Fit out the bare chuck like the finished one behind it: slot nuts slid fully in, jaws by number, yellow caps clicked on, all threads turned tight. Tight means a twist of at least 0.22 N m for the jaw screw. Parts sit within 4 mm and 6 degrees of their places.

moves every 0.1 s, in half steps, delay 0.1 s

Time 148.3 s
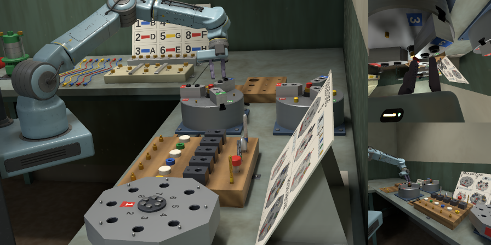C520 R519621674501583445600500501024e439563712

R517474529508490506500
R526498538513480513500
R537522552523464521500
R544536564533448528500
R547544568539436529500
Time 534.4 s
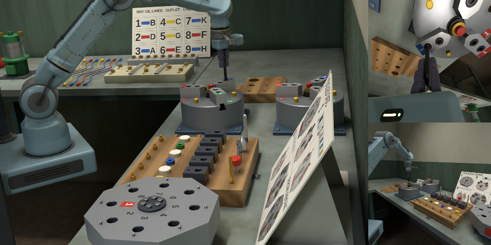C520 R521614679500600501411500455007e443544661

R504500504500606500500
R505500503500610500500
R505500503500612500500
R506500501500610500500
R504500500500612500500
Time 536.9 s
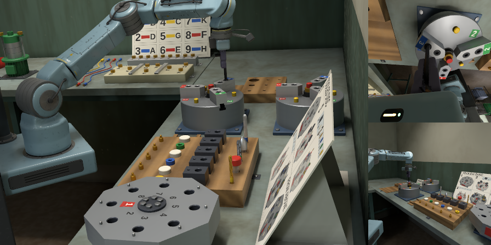C520 R521614678499600500486500401007e444572703

R499502506501604498500
R500502504501582498500
R502500505500560500500
R501492503
R500486500501498498500
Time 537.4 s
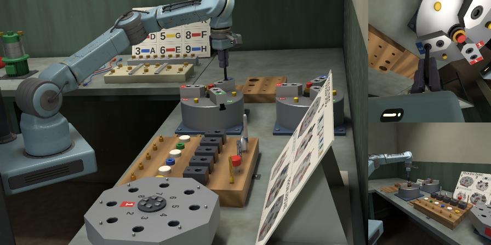C520 R521614679499600500423499436007e446580706

R501484498501472498500
R500492496500452500500
R501496494500428500500
R501498494500406500500e492464485
R501498494500396500500
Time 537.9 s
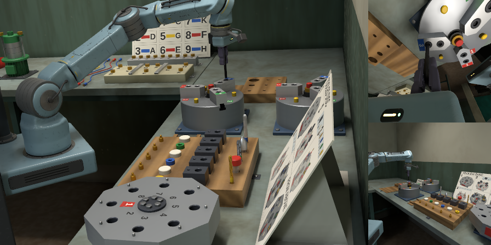C520 R521611678500600500456500410007e444572703

R503500495500390500500
R503498495500388500500
R504498497500388500500
R504500500500390500500
R505500498500390500500
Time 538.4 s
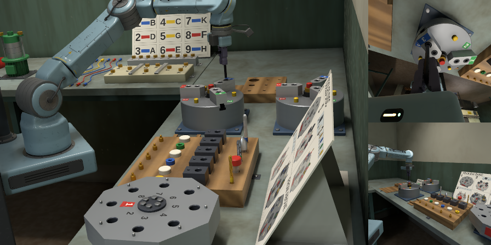C520 R522612677499600500556500417007e442560695

R504498500500390500500e499474470
R504498500500392500500
R505500503500390500500
R505498503500390500500
R503498504498390499500
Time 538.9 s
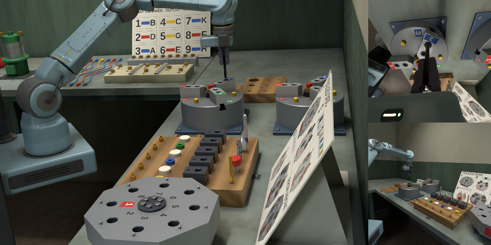C520 R523612677500600500600500498007e442555688

R502500505498388499500
R499498506500390500500
R500498504500390500500e498486477
R500500504500390500500
R499500506500388500500
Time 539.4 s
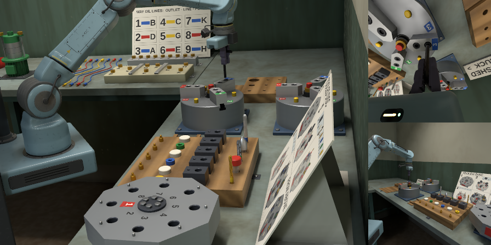C520 R523611679500600500552500586007e442549680

R496498503499390497500
R494498504499388497500
R496500504500390500500
R496502500500390500500
R496500500498388499500
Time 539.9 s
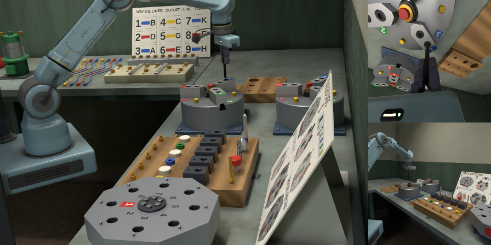C520 R523612680501600500450500587007e442546672

R494498499498388499500
R494500499500388500500
R496500496500392500500
R496498496500392500500e502496479
R497498496500400500500
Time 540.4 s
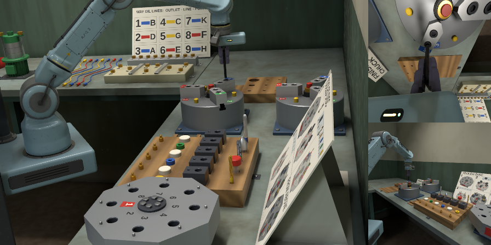C520 R521612680500600500400500499007e443543663

R497500496500416500500
R500500496500440500500
R500504500500466500500
R500510500500484500500
R500512500
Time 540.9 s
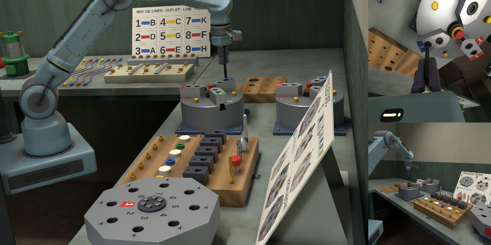C520 R521612679500600501423500437007e443543659

R501508498
R500508500500502500500
R500508500500504500500
R500506500500504500500
hold
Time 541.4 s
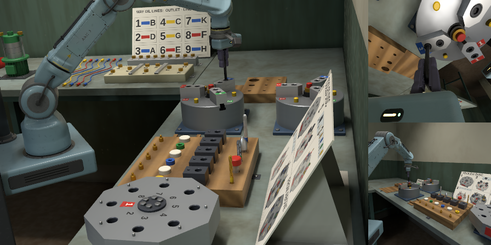C520 R521615679499600501423500436007e444544659

hold
R501500503500524500500
R501500503500550500500
R503500504500578500500
R503500504500598500500
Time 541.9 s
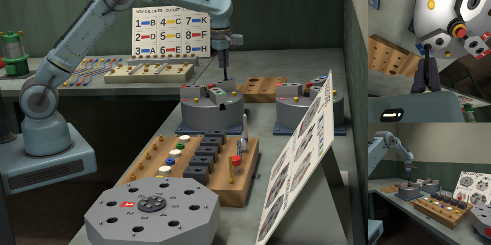C520 R521615679500600501413500451007e444544660

R504500504500608500500
R505500503498608499500
R505500503498610499500
R506500501500612500500
R505500498500612500500e498510535
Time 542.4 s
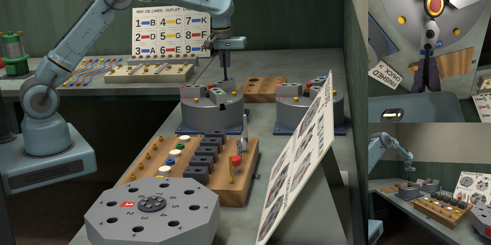C520 R522615680501600500411500546007e443545668

R505500498500610500500
R504500497500614500500
R504500496500614500500
R503500495499616502500
R503500495501616503500
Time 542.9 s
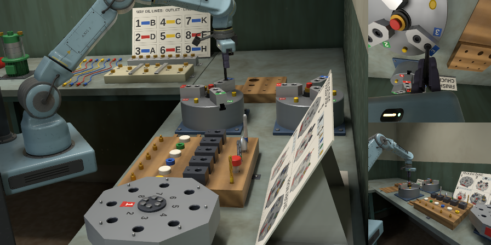C520 R523615679501600500499500600007e442548676

R501500494502616501500e501520534
R498500495500616500500
R497500496499618502500
R497500496501618503500
R496500496502616501500
